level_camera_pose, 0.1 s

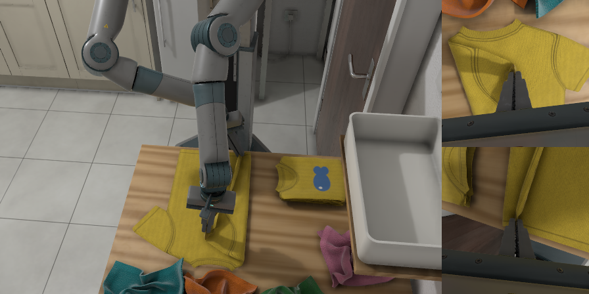R 53 1155 1037, 39 92 -4, -92 39 8, 3. L -53 1141 728, -12 99 2, -99 -12 8, 2. Base. Camera 1184, -1 74 68, 100 1 0
R513789509539592496408539508003 L487785432488599502401488508002 B500500500

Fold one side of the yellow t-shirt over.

R513790509542591496410542508002 L485790432491600501401491509001
